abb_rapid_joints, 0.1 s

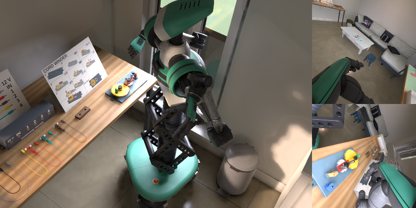R joints -64 -1 63 135 98 -72 -110, 119 -418 174, 38 -21 -90, 57 82 5, 18, tips 17 24 107, 17 70 108, 6 43 75, -10 40 66, -21 39 59. L joints -27 54 102 144 66 -115 107, 221 502 569, 85 -1 -53, 8 -99 15, 96, tips 15 12 123, 21 -106 124, 4 -106 125, -13 -107 122, -28 -104 102. Torso joints 341. Base. Camera 621 1323 1613, -26 -65 -72, -95 30 8
T_ROB_R: MoveAbsJ [-63.8,-1.2,62.5,135.3,97.7,-72.3,-110.3], vmax, fine, tool0;
T_ROB_R: g_MoveTo 18.0;
T_ROB_R: Set_thumb [17.0,23.8,106.8];
T_ROB_R: Set_index [17.0,70.1,107.9];
T_ROB_R: Set_middle [6.3,43.5,74.6];
T_ROB_R: Set_ring [-10.0,39.8,66.0];
T_ROB_R: Set_little [-21.1,38.6,59.5];
T_ROB_L: MoveAbsJ [-27.0,53.7,102.4,143.9,66.2,-114.8,107.5], vmax, fine, tool0;
T_ROB_L: g_MoveTo 96.0;
T_ROB_L: Set_thumb [15.1,12.0,123.1];
T_ROB_L: Set_index [21.1,-105.6,124.2];
T_ROB_L: Set_middle [4.0,-106.2,125.3];
T_ROB_L: Set_ring [-12.6,-106.9,121.5];
T_ROB_L: Set_little [-28.1,-104.4,102.2];
Set_torso [341.2];
Set_base [0.0,0.0,0.0];

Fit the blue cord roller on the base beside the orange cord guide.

T_ROB_R: MoveAbsJ [-62.9,-1.4,66.8,138.6,97.9,-75.8,-107.1], vmax, fine, tool0;
T_ROB_R: g_MoveTo 37.7;
T_ROB_R: Set_thumb [14.0,8.8,116.8];
T_ROB_R: Set_index [15.0,86.1,118.9];
T_ROB_R: Set_ring [-10.1,40.0,66.1];
T_ROB_R: Set_little [-21.3,39.4,58.7];
T_ROB_L: MoveAbsJ [-26.9,53.7,102.4,144.0,66.2,-114.7,107.5], vmax, fine, tool0;
Set_base [0.0,0.1,0.0];
